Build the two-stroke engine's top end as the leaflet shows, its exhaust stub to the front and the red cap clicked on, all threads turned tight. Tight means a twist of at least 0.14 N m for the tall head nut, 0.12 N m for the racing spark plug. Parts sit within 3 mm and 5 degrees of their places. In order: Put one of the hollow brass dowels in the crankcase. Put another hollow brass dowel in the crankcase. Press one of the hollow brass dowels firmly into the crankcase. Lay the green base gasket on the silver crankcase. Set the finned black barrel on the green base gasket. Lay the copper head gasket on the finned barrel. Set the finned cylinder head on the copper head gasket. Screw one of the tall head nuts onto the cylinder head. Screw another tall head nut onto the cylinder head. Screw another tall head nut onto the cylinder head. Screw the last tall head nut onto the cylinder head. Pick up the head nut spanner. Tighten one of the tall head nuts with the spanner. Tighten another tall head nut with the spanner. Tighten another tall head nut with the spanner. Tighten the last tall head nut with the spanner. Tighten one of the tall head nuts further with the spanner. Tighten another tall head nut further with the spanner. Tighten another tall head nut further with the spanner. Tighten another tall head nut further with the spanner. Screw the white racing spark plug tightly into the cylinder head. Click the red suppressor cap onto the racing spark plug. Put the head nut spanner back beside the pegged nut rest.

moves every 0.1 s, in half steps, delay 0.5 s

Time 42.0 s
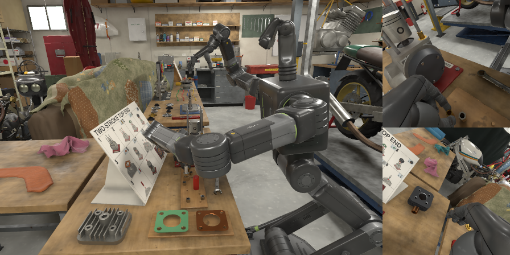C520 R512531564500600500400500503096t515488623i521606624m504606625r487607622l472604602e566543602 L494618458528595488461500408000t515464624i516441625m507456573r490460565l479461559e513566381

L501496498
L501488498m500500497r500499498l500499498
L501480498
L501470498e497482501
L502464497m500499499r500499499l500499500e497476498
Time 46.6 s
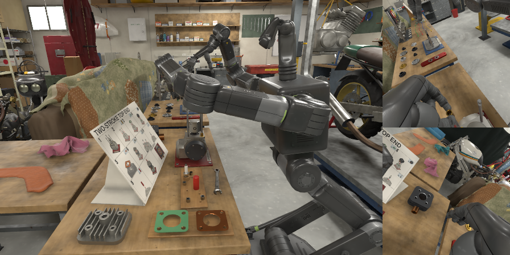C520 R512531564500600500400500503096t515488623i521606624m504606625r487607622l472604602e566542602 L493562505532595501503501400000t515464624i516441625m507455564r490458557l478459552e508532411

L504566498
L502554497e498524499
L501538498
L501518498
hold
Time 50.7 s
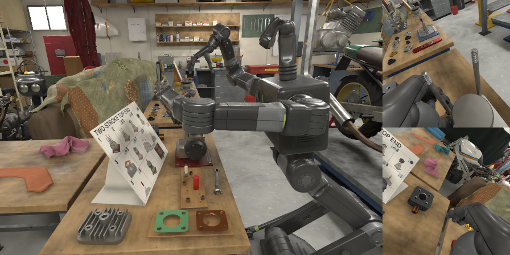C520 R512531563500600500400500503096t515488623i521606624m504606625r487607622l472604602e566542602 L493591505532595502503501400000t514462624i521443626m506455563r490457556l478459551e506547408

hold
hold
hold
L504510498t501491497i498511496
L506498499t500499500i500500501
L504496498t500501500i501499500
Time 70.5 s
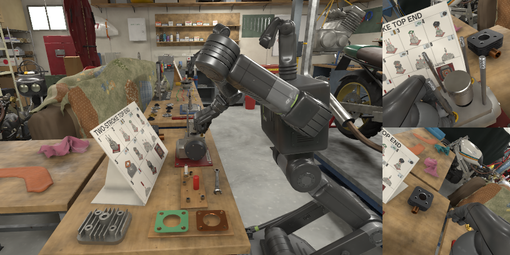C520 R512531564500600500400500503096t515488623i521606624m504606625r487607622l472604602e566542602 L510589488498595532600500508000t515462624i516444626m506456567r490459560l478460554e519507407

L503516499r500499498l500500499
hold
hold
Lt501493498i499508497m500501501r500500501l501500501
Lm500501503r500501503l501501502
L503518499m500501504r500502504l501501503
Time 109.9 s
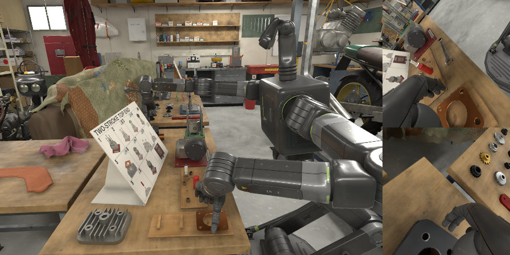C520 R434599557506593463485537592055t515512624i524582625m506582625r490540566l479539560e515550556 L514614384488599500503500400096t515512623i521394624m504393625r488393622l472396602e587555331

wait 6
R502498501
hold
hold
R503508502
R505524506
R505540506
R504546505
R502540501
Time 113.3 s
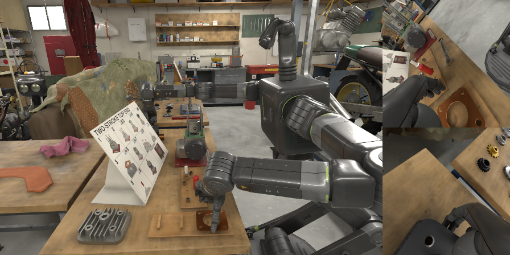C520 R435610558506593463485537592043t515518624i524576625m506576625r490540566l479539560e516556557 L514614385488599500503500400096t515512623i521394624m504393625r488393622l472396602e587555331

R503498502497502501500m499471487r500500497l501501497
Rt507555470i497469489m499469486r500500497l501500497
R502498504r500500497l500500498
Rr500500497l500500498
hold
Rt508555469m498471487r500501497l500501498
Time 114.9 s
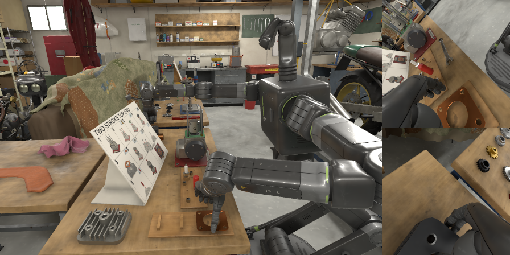C520 R434609557505593464485537592033t514522624i521571625m501569624r490542557l478541552e515555557 L514614385488599500503500400096t515512623i521394624m504393625r488393622l472396602e587555331

R501502506
hold
Rt502555469 L501496503
hold
R503502507
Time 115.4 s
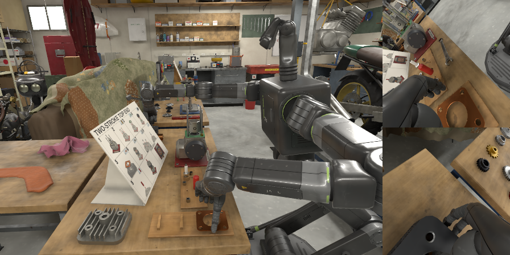C520 R435609557506593463485537592033t519522624i525570625m499569624r490543556l478542551e515556557 L514614385488599500503500400096t515512623i521394624m504393625r488393622l472396602e587555331

hold
hold
hold
hold
Rt500555469m501476490
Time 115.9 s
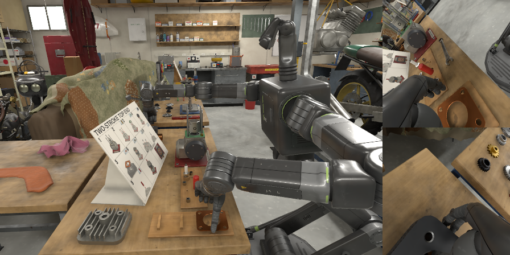C520 R435609557506593463486538592033t520521624i526570625m505569624r490543556l478542551e515556556 L514614385488599500503500400096t515512623i521394624m504393625r488393622l472396602e587554331

hold
hold
hold
hold
hold
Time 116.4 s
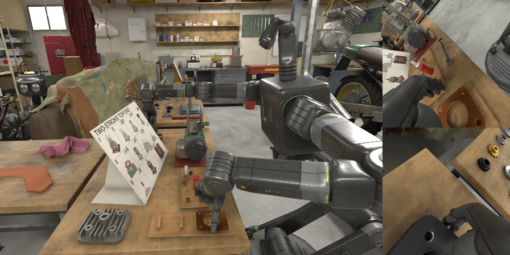C520 R435609557506593463486538592033t520521624i526570625m505569624r490543556l478542551e515555556 L514614385488599500503500400096t515512623i521394624m504393625r488393622l472396602e587555331

hold
hold
hold
hold
hold
hold
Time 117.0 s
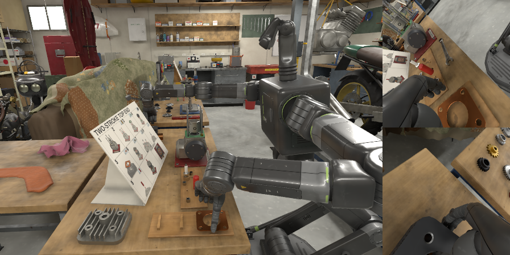C520 R435609557506593463486537592033t518521624i527570625m510570625r490543556l478542551e515555556 L514614385488599500503500400096t515512623i521394624m504393625r488393622l472396602e587555331

Rm496476490
hold
hold
hold
hold
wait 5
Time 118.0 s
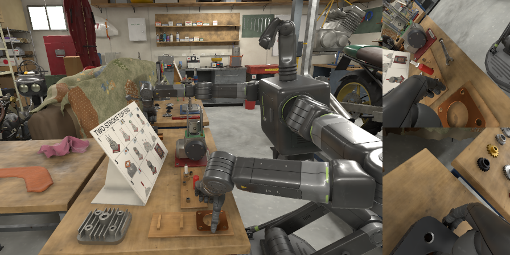C520 R435609557506593463486537592033t518521624i526570625m509570624r490543556l478542551e515555556 L514614385488599500503500400096t515512623i521394624m504393625r488393622l472396602e587555331

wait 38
Rt503555468m497477491
hold
hold
hold
hold
hold
hold
hold
R506492509500500500500
R506484509502500501500
R509474508
R510464507501500503500
R519446508501500503500i494471488m496474490
R529426510502500501500
R541410511502502501500t514553469m497470487
R548400511503502499500t514553470i495472489m499469485
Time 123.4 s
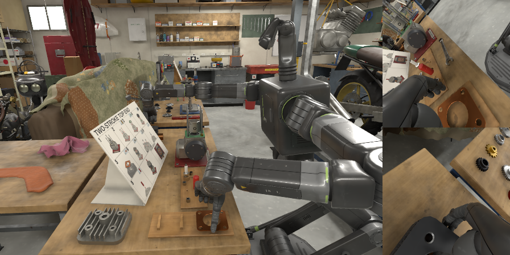C520 R435609558506593464487536592033t516522624i526570625m509571625r490543556l478542551e515555557 L514614385488599500503500400096t515512623i521394624m504393625r488393622l472396602e587555331

R552388509501502498500
R553388505501502498500
R557388498e530448530
R559394492501502498500e529430525
R558394489e532420520
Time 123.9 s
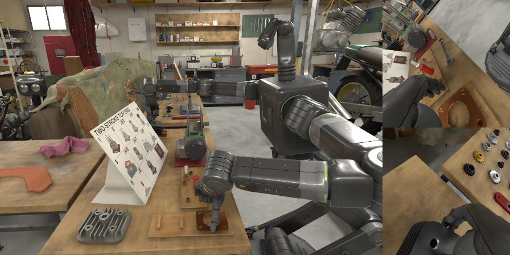C520 R440599560505595469487532594033t508524623i526570625m508574626r490543556l478542551e519551565 L514614385488599500503500400096t515512623i521394624m504393625r488393622l472396602e587555331

R558396486499502497500t517552470i492474490m491469486e533416513
R558394486499502497500e536414508 Le497498501
R559394485501502498500e539408500
R562402480t513553470i495472489m494470486e541414497
R563404468499500497500e547412491
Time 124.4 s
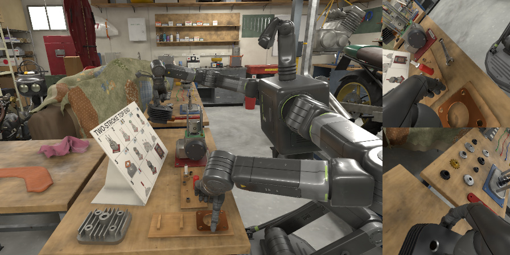C520 R452576560503596473488527596032t506524623i528569625m514574625r490543556l478542551e527540574 L514614385488599500503500400096t515512623i521394624m504393625r488393622l472396602e587554331

R569414453498500499500e545414484
R571428439500502500500e547420481
R570446427498502499500t515553470e541424472
R565462419e529440472
R563478412497500498500e515460474
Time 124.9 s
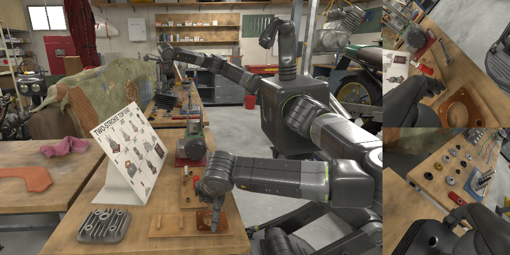C520 R465555557503597477490523597034t512523624i526571625m511573625r490543556l478542551e536520577 L514614385488599500503500400096t515512623i521394624m504393625r488393622l472396602e587555331

R559486410t516553469m491470486e504474476
R561490408497500498500e500476471
R559488410e498474467
R558488411i494471489m501472488e498474464
R557488413496500499500t506555468m503476490e497474462
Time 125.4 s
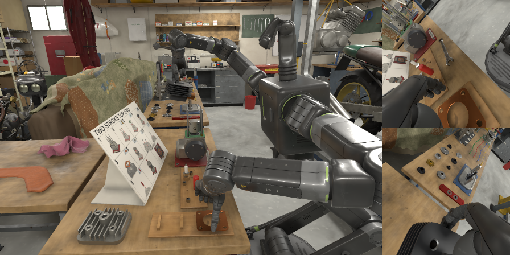C520 R481543542503598480491521597033t509524623i527570625m514573625r490543556l478542551e546502572 L514614385488599500503500400096t515512623i521394624m504393625r488393622l472396602e587555331

R550490427e498480467
R537490446t501555468m497477490e499484473
R522488471e502492487
Rt500554469e503498499
hold
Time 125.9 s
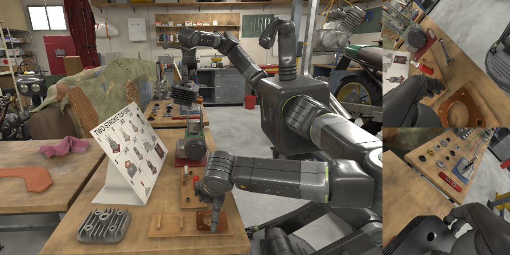C520 R495543521504598481491519598033t521522624i525572625m504569623r490543556l478542551e546496565 L514614385488599500503500400096t515512623i521394624m504393625r488393622l472396602e587555331

hold
Rt502553469m500474488
R503488502493500500500
hold
R503488502493500500500
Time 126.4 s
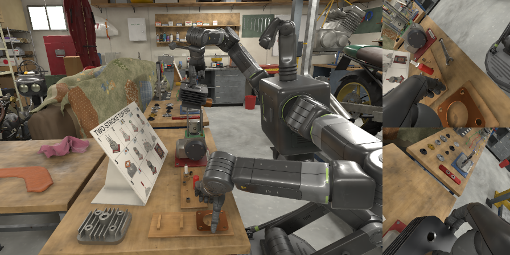C520 R502543509504598481491519598033t519523624i522572625m505570625r490543556l478542551e545492558 L514614385488599500503500400096t515512623i521394624m504393625r488393622l472396602e587555331

R503490502493500500500t505553470m502472487
hold
Rt504553470m505471486
Rm508471485
R502488504
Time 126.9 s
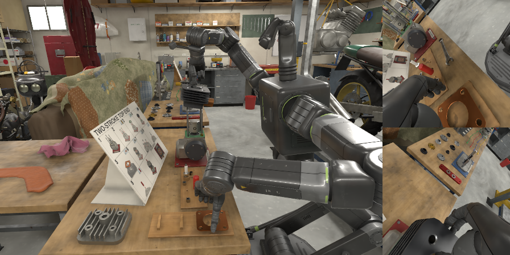C520 R502543509504598480491520598033t513523624i522572625m503571625r490543556l478542551e545492559 L514614385488599500503500400096t515512623i521394624m504393625r488393622l472396602e587555331

hold
Rt507553470m500471486
Rt512552472m498472488
R503504499497500498500t517535478i497473489m496473487
R502512497503500499500t514520489i499488496m495477490
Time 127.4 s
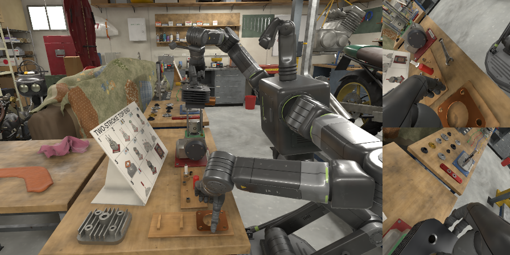C520 R502543509504598479491521597033t511523624i522571625m499571625r490543556l478542551e545492559 L514614385488599500503500400096t515512623i521394624m504393625r488393622l472396602e587555331

Rt514514492m496475487
Rt510511494i499492497m498473485
Rt510512494i499491497m499473485
Rt505471518i504519509m500501502r500498507l501497506
Rt504475518i504514509m500496501r500498510l501497509
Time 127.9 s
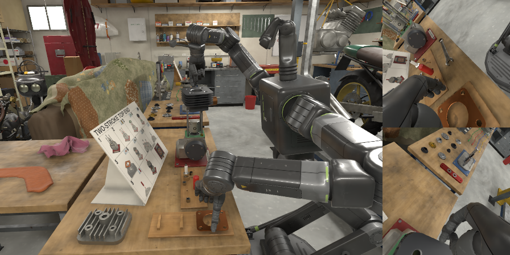C520 R502541509503597477491523597000t506561608i521546617m509561623r490543556l478542551e546493560 L514614385488599500503500400096t515512623i521394624m504393625r488393622l472396602e587555331

Rt504477515i503509506m500493499
Rt502489506i501499501m500491498
Rt501499501i500496499r500500501
Rt503524489i497488494m499488493r500500499l500500499
Rt507543472i494478488m498479486r500500497l500500497
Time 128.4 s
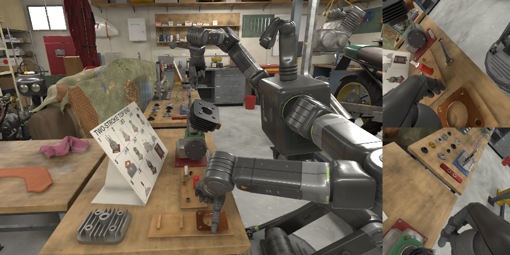C520 R502543509504598479491521597000t511565609i521544619m506560626r490542558l478541552e545493559 L514614385488599500503500400096t515512623i521394624m504393625r488393622l472396602e587555331

Rt506539475i495481490m499482488l501500497
Rt505528483i496486493m499486491r500500497l501501497
Rt503519489i499490495m499490494r500500497l501501497
Rt502511494i502493497m499494497r500500497
Rt501502498i502497499m499498499r500500497l500500498
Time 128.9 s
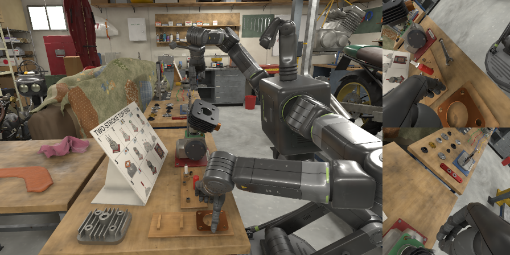C520 R502543509504598479491521597000t514545624i524551625m506552625r490540566l479539559e545493559 L514614385488599500503500400096t515512623i521394624m504393625r488393622l472396602e587555331

Rt499492502i500504502m501503502r500501497l500500498
Rl500500498
Rl500501499
Rr500501501l500501501
Rt499495501l500500502
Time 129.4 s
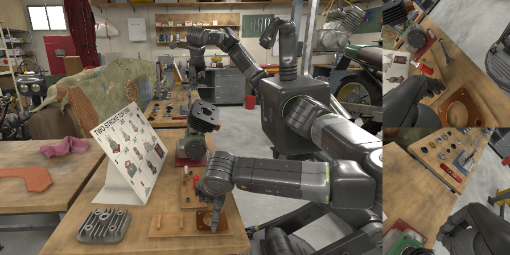C520 R502543509504598479491521597000t515553620i525549623m503551624r490540561l479540555e545493559 L514614385488599500503500400096t515512623i521394624m504393625r488393622l472396602e587555331

Rr500500502
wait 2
Rt499498501
Rt500504499i499497499m500498499l500500501
Rt503525487i496486494m499487492
Rt505537475i494480489m499480487r499500499l500500499
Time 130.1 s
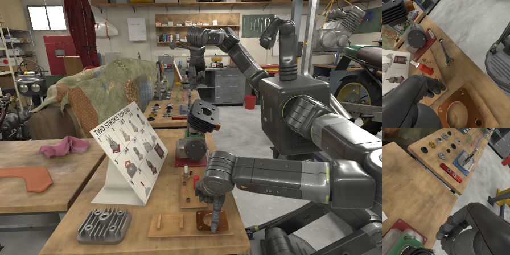C520 R502543509504598479491521597000t514548621i525552625m504553625r490542559l479540554e545493559 L514614385488599500503500400096t515512623i521394624m504393625r488393622l472396602e587555331

Rt504526484i495487493m502487492r499501497l501501498
Rt501504498i499497498m500499500
Rt499494505i503499500m499506505r500501497l500501498
Rt498486509i504503501m499512508l500500498
Rt496479511i503507502m499514507r500501498l500501498
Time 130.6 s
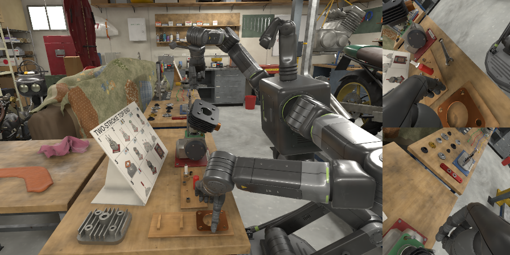C520 R502543509504598479491521597000t514557617i525546623m502548622r490541560l478540555e545493559 L514614385488599500503500400096t515512623i521394624m504393625r488393622l472396602e587555331

Rt496479510i502507502
Ri502506502r500500501l501500501
Rr500499503l501499502
Ri502503501r500499503l501498503
Rt495486505r500499503
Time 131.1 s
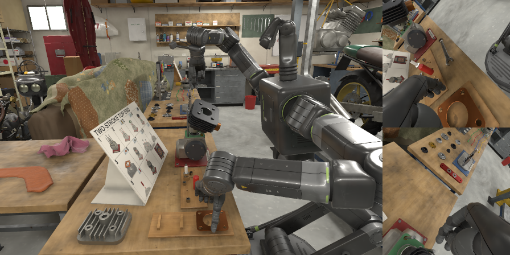C520 R502543509504598479491521597000t515564614i524546622m504544621r490543556l478541551e545493559 L514614385488599500503500400096t515512623i521394624m504393625r488393622l472396602e587555331

hold
Rl500500501
hold
hold
hold
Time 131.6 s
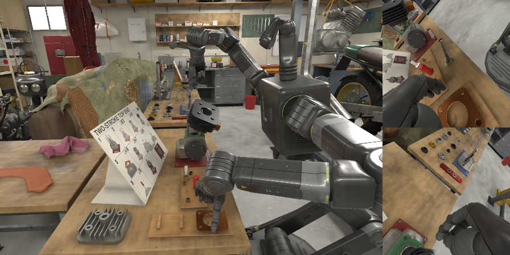C520 R502543509504598479491521597000t516557619i526551623m504549622r490542559l479541553e545493559 L514614385488599500503500400096t515512623i521394624m504393625r488393622l472396602e587555331

hold
hold
Rm499506503
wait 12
Ri499500500
hold
hold
hold
hold
hold
hold
hold
Rt496491502m499505502
hold
hold
hold
Rt499503499i499497499m500497499r500500501
Rt504527485i496486494m501486492
Rt500495502i499500501m501500501r500499506l501499505
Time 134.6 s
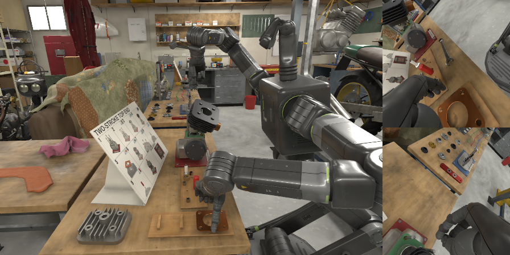C520 R502543509504598479491521597000t515552620i526552624m503552624r490541560l478540555e545493559 L514614385488599500503500400096t515512623i521394624m504393625r488393622l472396602e587555331

Rt499489505i499504503m503502502
Rm502504503
Rt498489503i499502500m501503500r499500500l500500501
Rt498491502i500500499m500502500r500500497l500500498
Rt497491502
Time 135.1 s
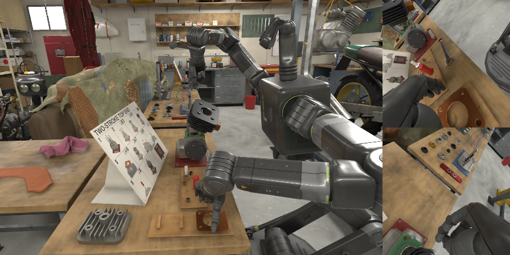C520 R502543509504598479491521597000t514557617i525545621m502550623r490541561l478540555e545493559 L514614385488599500503500400096t515512623i521394624m504393625r488393622l472396602e587555331

Ri501501501r500500497l501500497
Rr500501497
Rl500501498
hold
hold
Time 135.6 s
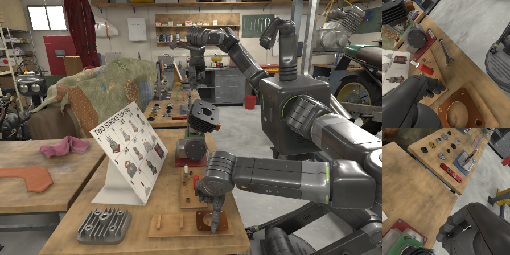C520 R502543509504598479491521597000t514551620i524549623m504552625r490540564l479539558e545493559 L514614385488599500503500400096t515512623i521394624m504393625r488393622l472396602e587555331

hold
Rt496491503i501502501
Rt496491502
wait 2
Rm499503501
Rt497493502
Rt499504498i499496498m500497498
Rt504527485i495486493m501487492
Rt508543469i492478487m499477485r500500498l500500499
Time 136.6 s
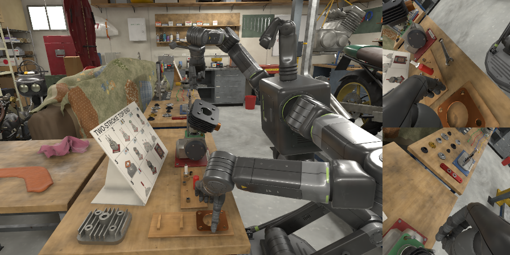C520 R502543509504598479491521597000t514550619i526550625m504552624r490541561l478540555e545493559 L514614385488599500503500400096t515512623i521394624m504393625r488393622l472396602e587555331

Rt507538469m500478485r500501497l500501498
Rt502515489i498492495m498490493
Rt498505498i499493496m498498500r500501497l501501498
Rt497499502i500494496m497505505l500501498
Rt495493506i503498498m497509506r500501498l500501498
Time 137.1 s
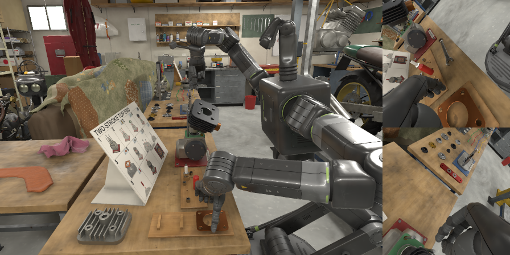C520 R502543509504598479491521597000t512549619i525545622m501552624r490541561l478540555e545493559 L514614385488599500503500400096t515512623i521394624m504393625r488393622l472396602e587555331

Rt496487510i505502500m496512507r500501498l500501498
Rt497479513i507506502m496515508r499501498l500501498
Rt494475513i505508503m497514507r499501498
Rt495481508r500500501l500499501
Rr500499503l501498503
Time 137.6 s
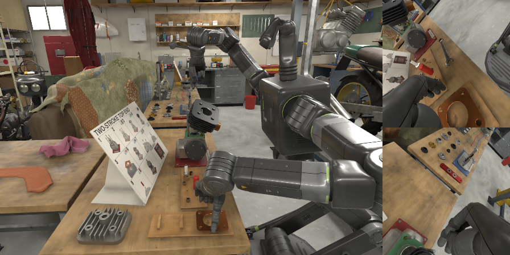C520 R502543509504598479491521597000t514567610i520541620m505538615r490542557l478542552e545493559 L514614385488599500503500400096t515512623i521394624m504393625r488393622l472396602e587555331

Rr500498504l501498503
Rt497499500i499499500m500499499r500499503l501499503
Rt503524487i495489496m500487493r500499503l501499502
Rt509542470i492480491m500478486r500500501
Rt511543462i492480489m500476484r500501499l500501499
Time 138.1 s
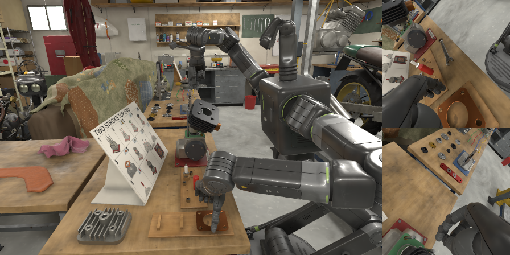C520 R502543509504598479491521597000t513552622i527549622m502553624r490543555l478543550e545493559 L514614385488599500503500400096t515512623i521394624m504393625r488393622l472396602e587555331

Rt504525479i497488493m499482488r500501497l500501498
Rt499513490i499489492m495487492
Rt497507496i500492494m497490494r500501498l500501498
Rt496501501i501497497m495495497r500501498l500501498
Rt495494506i504500499m495499499r500501498l500501498
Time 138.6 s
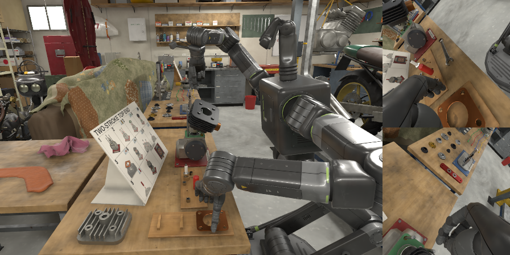C520 R502543509504598479491521597000t513560616i522541620m502551622r490541560l479540554e545493559 L514614385488599500503500400096t515512623i521394624m504393625r488393622l472396602e587555331

Rt495487509i505503500m497502501r500501498l500501498
Rt496480510i505508503m499508504r499501498
Rt496479508i504508503m499508504r499501499
Rm500507503r500499502l501499502
Ri501502501r500498504l501498504
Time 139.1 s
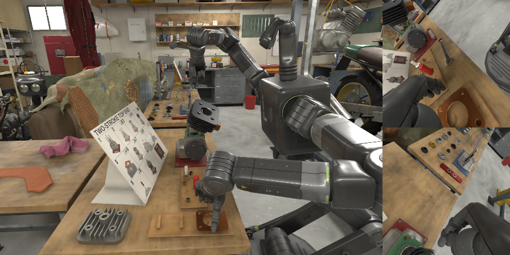C520 R502543509504598479491521597000t515565613i521542619m505550621r490543556l478542551e545493559 L514614385488599500503500400096t515512623i521394624m504393625r488393622l472396602e587555331

Ri499500501r500498504l501498504
Rt502518493i496492498m500491496r500499504l501499503
Rt507538475i493482492m500480488r500500502
Rt510545461i492478487m500475483r500500499l500500499
Rt506534471i496484491m497478486r500501497l500501498
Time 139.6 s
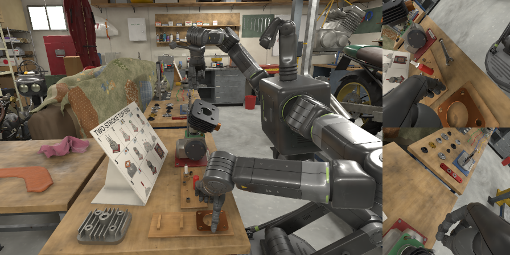C520 R502543509504598479491521597000t512549623i527550621m502555623r490544555l478543550e545493559 L514614385488599500503500400096t515512623i521394624m504393625r488393622l472396602e587555331

Rt504526481i499488494m492480488
Rt502519487i501492497m494482491r500501497l500501498
Rt502512492i502496499m491487493l500501498
Rt502506497i506499501m491491496r500501498
Rt502498501i507503503m494495498r500501498l500501498
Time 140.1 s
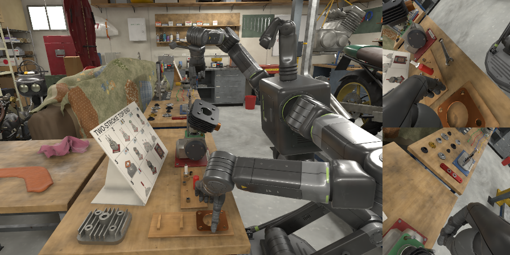C520 R502543509504598479491521597000t514554619i521543620m509557624r490542560l478541554e545493559 L514614385488599500503500400096t515512623i521394624m504393625r488393622l472396602e587555331

Rt501489505i505508504m503501501r500501498
Rt499487505i504507503m502503502r499500500l501500500
Ri502504501r500499503l501498502
Rt500496501i500501500m501500500r500498504l501498504
Rt504521491i496491496m501488494r500499504l501498504
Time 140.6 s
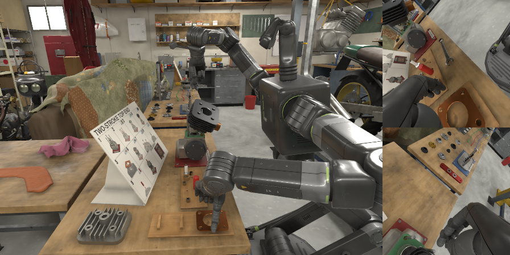C520 R502543509504598479491521597000t511553618i523541621m500556625r490543555l478542551e545493559 L514614385488599500503500400096t515512623i521394624m504393625r488393622l472396602e587555331

Rt508540474i493482490m500478486
Rt510544463i492478486m499475482r500501500l500501500
Rt505531475i496483490m498480487r500501497l500501498
Rt503524482i499487494m496484491
Rt501518487i501492497m498488494l500501498
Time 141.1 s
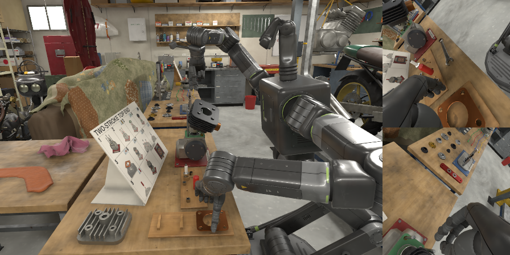C520 R502543509504598479491521597000t511541623i527549625m503558626r490542557l478541552e545493559 L514614385488599500503500400096t515512623i521394624m504393625r488393622l472396602e587555331

Rt499513491i503497500m496493497r500501498l500501498
Rt499508496i506502502m496497502r500501498l500501498
Rt498501500i507506504m497501504r500501498l500501498
Rt497490504i504507503m501505504r499501498l500501498
Rt496490503i503505502m501505503r499500500l500500501
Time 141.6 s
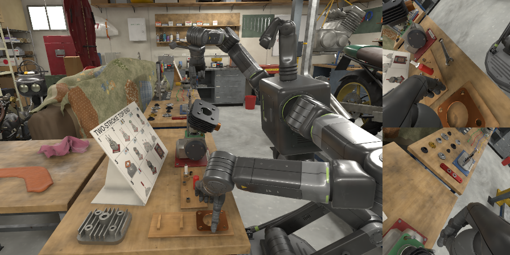C520 R502543509504598479491521597000t515554618i520541620m506552622r490543557l478541552e545493559 L514614385488599500503500400096t515512623i521394624m504393625r488393622l472396602e587555331

Rr500499503l501498503
Rr500498504l501498504
Rt502518492i497491496m500489494r500498504l501498504
Rt507537477i493481491m499479486l501499502
Rt510543465i492478486m499475481r500501500l501500500
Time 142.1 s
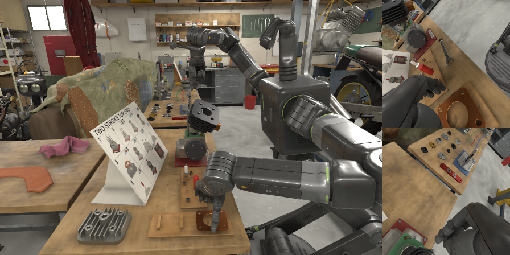C520 R502543509504598479491521597000t514552618i526547624m503552624r490544554l478543549e545493559 L514614385488599500503500400096t515512623i521394624m504393625r488393622l472396602e587555331

Rt506535473i497485491m498477484r500501497l500501498
Rt506527480i501488493m493480488
Rt504521487i502493497m495483491r500501498l500501498
Rt503514492i504497498m493488494r500501498l500501498
Rt503507498i507500500m493492497r500501498l500501498
